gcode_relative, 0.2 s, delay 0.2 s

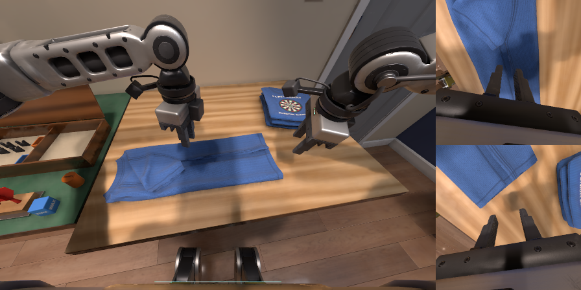R 370 -208 926, 22 3 -97, 94 -27 21, 41. L 381 77 928, 0 1 -100, 96 -27 0, 22. Base. Head 0 49. Camera 118 0 1200, 66 0 -75, 0 -100 0

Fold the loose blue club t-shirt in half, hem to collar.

T1 G91 G1 X-4.1 Y4.6 Z-2.8 A1.7 B0.1 C-6.6 S40.5
T2 G91 G1 X17.0 Y-22.9 Z-0.8 A0.4 B-0.3 C-6.6 S37.0
